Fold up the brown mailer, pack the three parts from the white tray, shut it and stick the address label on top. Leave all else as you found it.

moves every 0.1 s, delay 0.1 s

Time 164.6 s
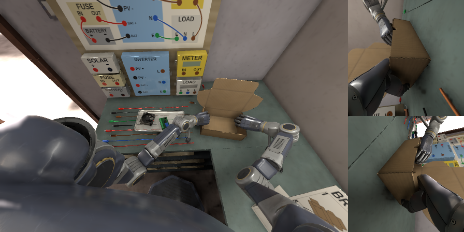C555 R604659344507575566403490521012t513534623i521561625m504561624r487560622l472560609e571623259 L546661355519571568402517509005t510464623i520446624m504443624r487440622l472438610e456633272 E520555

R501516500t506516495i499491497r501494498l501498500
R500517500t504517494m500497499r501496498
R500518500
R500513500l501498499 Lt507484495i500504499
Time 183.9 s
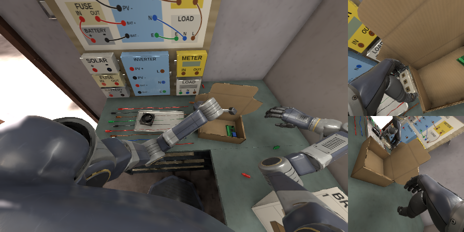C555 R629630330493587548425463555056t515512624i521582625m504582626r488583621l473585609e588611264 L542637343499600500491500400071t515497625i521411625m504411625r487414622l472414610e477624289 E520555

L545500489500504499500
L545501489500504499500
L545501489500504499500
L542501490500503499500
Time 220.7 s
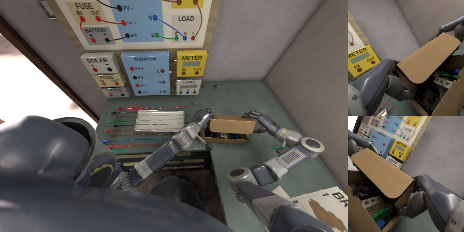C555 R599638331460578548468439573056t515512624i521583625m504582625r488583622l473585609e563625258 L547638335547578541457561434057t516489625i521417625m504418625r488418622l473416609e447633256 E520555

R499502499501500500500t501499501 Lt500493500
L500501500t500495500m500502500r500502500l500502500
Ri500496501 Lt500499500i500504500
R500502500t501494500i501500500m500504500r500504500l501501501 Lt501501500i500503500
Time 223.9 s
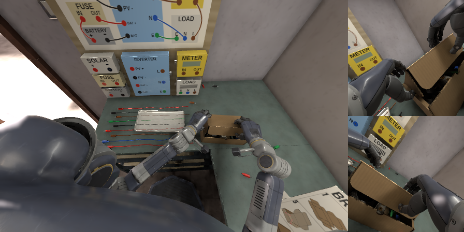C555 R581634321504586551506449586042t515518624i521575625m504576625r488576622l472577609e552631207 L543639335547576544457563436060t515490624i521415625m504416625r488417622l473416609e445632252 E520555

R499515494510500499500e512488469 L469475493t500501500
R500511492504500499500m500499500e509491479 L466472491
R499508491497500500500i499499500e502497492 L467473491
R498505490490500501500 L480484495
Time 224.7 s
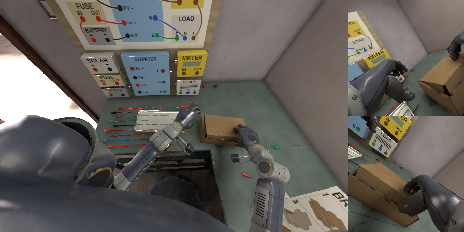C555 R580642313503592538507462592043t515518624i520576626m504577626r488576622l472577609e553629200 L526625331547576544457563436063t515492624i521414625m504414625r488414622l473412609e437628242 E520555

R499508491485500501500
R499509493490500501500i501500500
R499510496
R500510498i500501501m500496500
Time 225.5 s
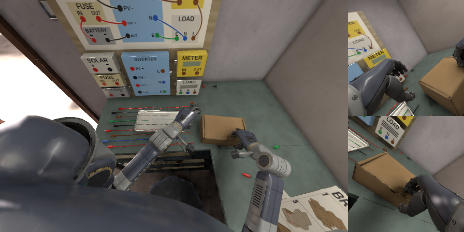C555 R580647310502598522508478597042t515518624i521575625m504575625r488576622l472577609e552631208 L527625331547576544457564436063t515492624i521414625m504414625r488414622l473412609e437628242 E520555

R500494499
R500476500m500497500
R499461500m499500500
R499472499m500502500
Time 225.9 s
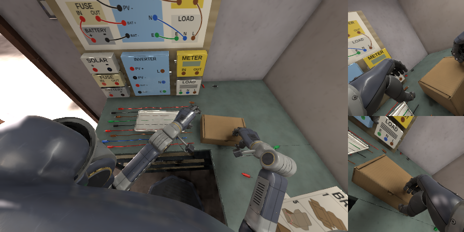C555 R580640310502598521508479598041t515518624i521575625m504573625r488576622l472577609e551632211 L526626331547576544457563436063t515492624i521414625m504414625r488414622l473412609e437628242 E520555

hold
hold
Rm500501500
R499498500501501500500t500504500i500497500m500496500r500496500l500496500 L498497500
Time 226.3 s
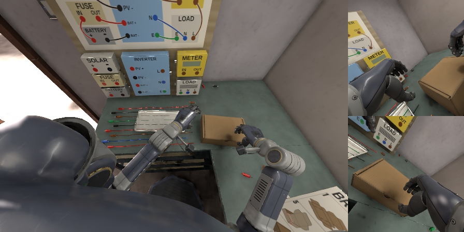C555 R580636310502598520508479598042t515518624i521575625m504575625r488576622l472577609e550633217 L526625331547576544457563436063t515492624i521414625m504414625r488414622l473412609e437628242 E520555

R497495503503507497500t500505500i500496500r500495500 L487483504499498502500
R494492507505514494500m500495500r500495500l500496500 L475467509497497504500
R493490508506516493500t500504500i500496500m500495500r500495500l500495500 L470460510496497505500
R494489509507516493500t500504500i500496500r500496500 L471460510496498505500
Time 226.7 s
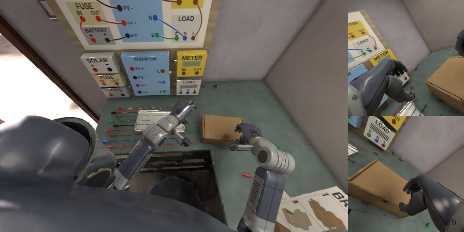C555 R579633312510596524520474594033t515523624i521572625m504570625r488571622l472573609e552632213 L519616334543579543457560432063t515492624i521414625m504414625r488414622l473412609e439629244 E520555

R494489510507516493500i500496500 L471461511496498505500
R494489509507516493500t500501500i500499500 L471461511496497505500
R495490509507516493500t500506499i500498500m500498500 L471462511496497505500
R495490510507516493500t500501500i500500501m500499500 L473465509496497505500
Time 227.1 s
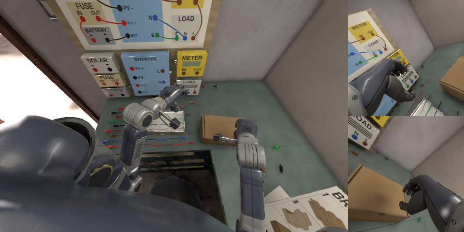C555 R577629317527592530538462584027t515526624i521568625m504567625r488567622l472570609e554632212 L506598339536585540456553428063t515492624i521414625m504414625r488414622l473412609e453633260 E520555

R495489510507517493500t500505499i500497500m500499500 L483478504497498504500
R495489509507517493500t500498500i500499500m500501500 L493493500
R495489508506516493500
R495489509506516493500
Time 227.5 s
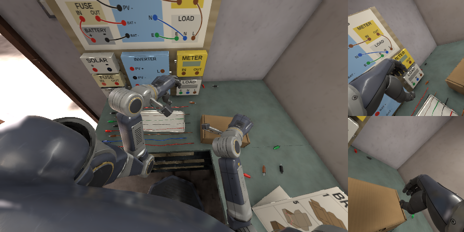C555 R575623322546584529554447565024t515528624i521566625m504567625r488567622l472570609e552633222 L500591341531587538455548425063t515492624i521414625m504414625r488414622l473412609e464631278 E520555

R494490510507516493500t500499501
R495491509506515494500
R497494505504509496500
hold
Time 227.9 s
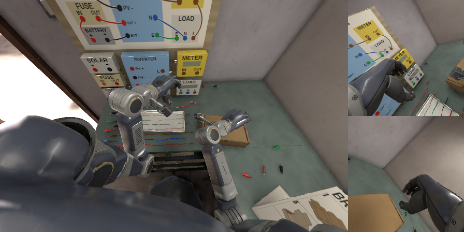C555 R574620325558577526561438549025t515527625i521566625m504567625r488567622l472570609e548633231 L500591341531587537455548425063t515492624i521414625m504414625r488414622l473412609e464631278 E520555

hold
hold
hold
hold
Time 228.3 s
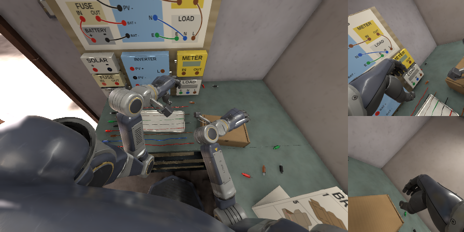C555 R574619326559577526561437549025t515527625i521566625m504567625r488567622l472570609e548633232 L500591341531587538455548425063t515492624i521414625m504414625r488414622l473412609e464631278 E520555

hold
Re492499499 L500499499
R500499499
R499499499500500500500e490499498
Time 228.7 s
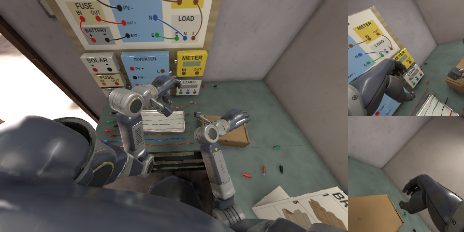C555 R574620326559577526561437549025t515527625i521566625m504567625r488567622l472570609e546633232 L500591341531587537455548425063t515492624i521414625m504414625r488414622l473412609e464631278 E520555

Re488499498
Re489499498
Re490499498
Re489498498
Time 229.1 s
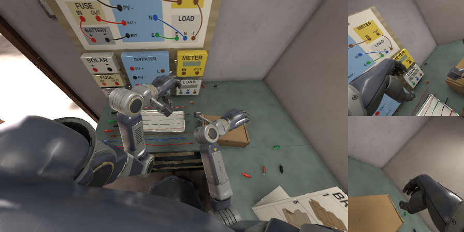C555 R574619326559577525561437549025t515527625i521566625m504567625r488567622l472570609e542632231 L500591341531587537455548425063t515492624i521414625m504414625r488414622l473412609e464631279 E520555

Re487498497
Re486497497
Re487497497
hold
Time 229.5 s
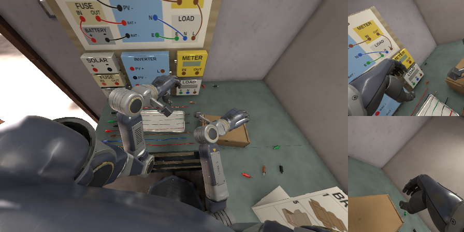C555 R574619326559577525561437549025t515527625i521566625m504567625r488567622l472570609e537632229 L500591341531587537455548425063t515492624i521414625m504414625r488414622l473412609e464631279 E520555

hold
hold
E496499
E476498
E446495
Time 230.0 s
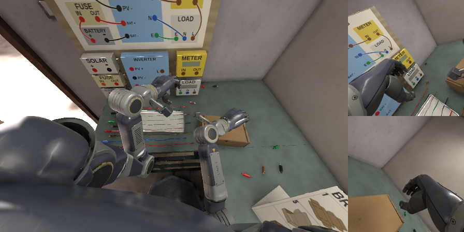C555 R573620326558577526560437549025t515527625i521566625m504567625r488567622l472570609e535631229 L499591341531587538456548424063t515492624i521414625m504414625r488414622l473412609e464631278 E520555

E414492
E394490
E391490
E407492
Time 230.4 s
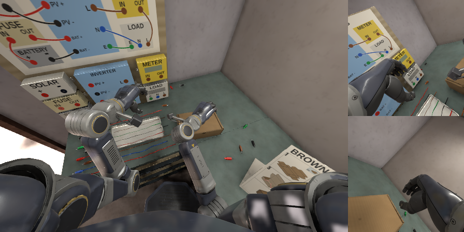C553 R534620346545577545539437568025t515527625i521566625m504567625r488567622l472570609e534632242 L460592333515587546486548414063t515492624i521414625m504414625r488414622l473412609e450632262 E499553

E439495
hold
hold
hold
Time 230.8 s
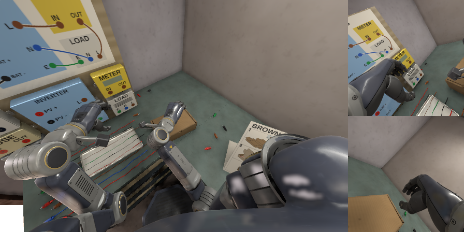C552 R503621351532577556519437576025t515527625i521566625m504567625r488567622l472570609e530632251 L434592319502587549509548413063t515492624i521414625m504414625r488414622l473412609e444632247 E483552

hold
hold
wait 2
B496500496
B487499489
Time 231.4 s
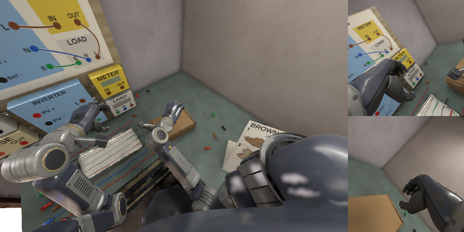C552 R502621351531577556519437576025t515527625i521566625m504567625r488567622l472570609e530632250 L434592319502587548510548413063t515492624i521414625m504414625r488414622l473412609e444632247 E483552

B477497480
B467496471
B458496462
B450496455
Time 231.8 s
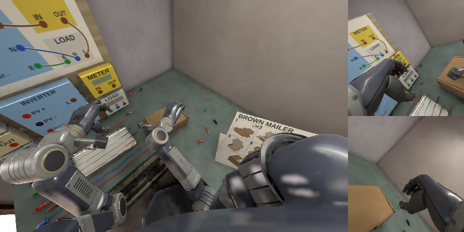C552 R502620350531577556519437576025t515527625i521566625m504567625r488567622l472570609e531632250 L434592318502587549510548413063t515492624i521414625m504414625r488414622l473412609e444632246 E483552

B444496450
B439496446
B436495443
B435495442
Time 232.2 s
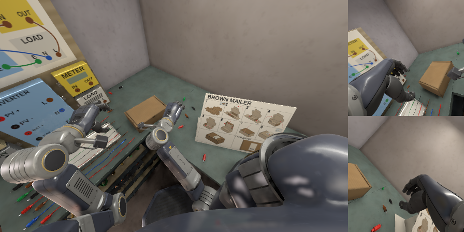C552 R502621351531577556519437576025t515527625i521566625m504567625r488567622l472570609e528632254 L434592318502587549510548413063t515492624i521414625m504414625r488414622l473412609e441632249 E483552

B435496442
B437496444
B441496447
B446496452
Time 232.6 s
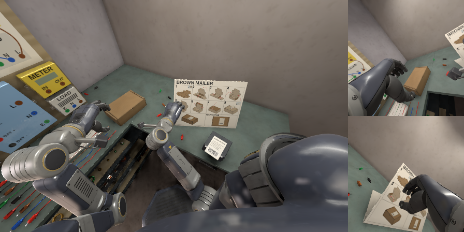C552 R502620351531577556519437576025t515527625i521566625m504567625r488567622l472570609e528632255 L434592319502587549510548413063t515492624i521414625m504414625r488414622l473412609e441632249 E483552

B453496457
B461496464
B470497473
B479498482
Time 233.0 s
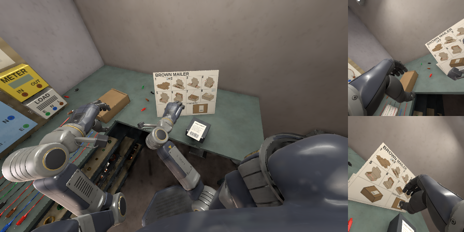C552 R502620352531577556519437575025t515527625i521566625m504567625r488567622l472570609e528632254 L434592319502587549510548413063t515492624i521414625m504414625r488414622l473412609e442632249 E483552

B490499491
hold
hold
hold
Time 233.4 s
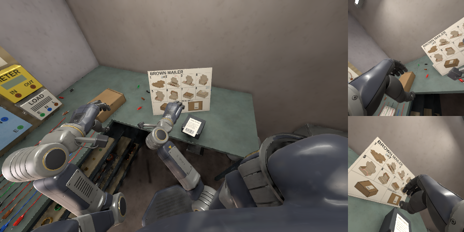C552 R502620352531577556519437576025t515527625i521566625m504567625r488567622l472570609e530632251 L434592319502587549510548413063t515492624i521414625m504414625r488414622l473412609e443632248 E483552

hold
hold
R505508478506502499500
R509517461513504498500
